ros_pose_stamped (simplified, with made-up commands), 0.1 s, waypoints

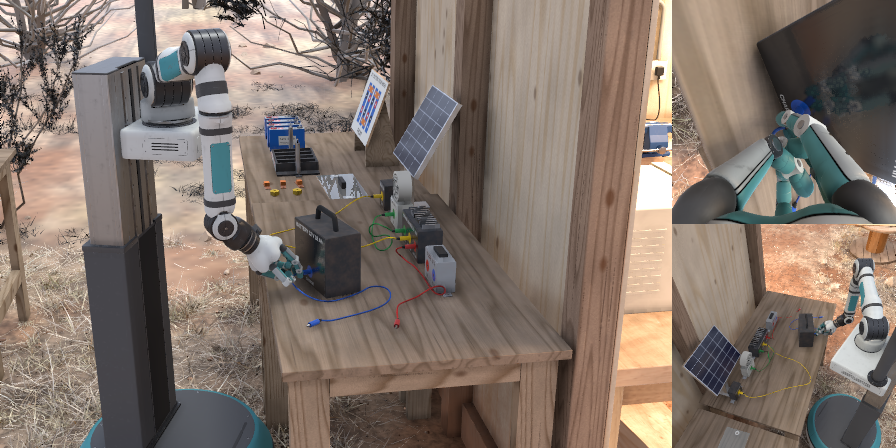R 439 -190 43, 62 43 -66, 71 -67 23, 30, tips 0 32 90, 5 -9 148, 1 10 148, -16 22 108, 18 6 106. Base. Camera 886 -2178 897, -16 93 -33, 99 17 -1
pose: {position: {x: 0.4391, y: -0.1899, z: 0.0426}, orientation: {x: -0.817, y: -0.400, z: -0.410, w: 0.062}}
gripper: {position: 0.0297}
thumb: {thumb_x: 0.0000, thumb_y: 0.0316, thumb_z: 0.0901}
index: {index_x: 0.0048, index_y: -0.0089, index_z: 0.1476}
middle: {middle_x: 0.0009, middle_y: 0.0098, middle_z: 0.1478}
ring: {ring_x: -0.0161, ring_y: 0.0217, ring_z: 0.1079}
little: {little_x: 0.0182, little_y: 0.0057, little_z: 0.1062}
base: {forward: 0.0000, left: 0.0000, turn_left: 0.000}

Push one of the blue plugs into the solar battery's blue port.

pose: {position: {x: 0.4469, y: -0.1841, z: 0.0424}, orientation: {x: -0.818, y: -0.403, z: -0.406, w: 0.062}}
gripper: {position: 0.0259}
thumb: {thumb_x: 0.0000, thumb_y: 0.0279, thumb_z: 0.1007}
index: {index_x: 0.0119, index_y: -0.0018, index_z: 0.1502}
middle: {middle_x: 0.0067, middle_y: 0.0063, middle_z: 0.1480}
ring: {ring_x: -0.0161, ring_y: 0.0218, ring_z: 0.1079}
little: {little_x: 0.0234, little_y: 0.0079, little_z: 0.0912}
base: {forward: -0.0002, left: 0.0005, turn_left: 0.000}
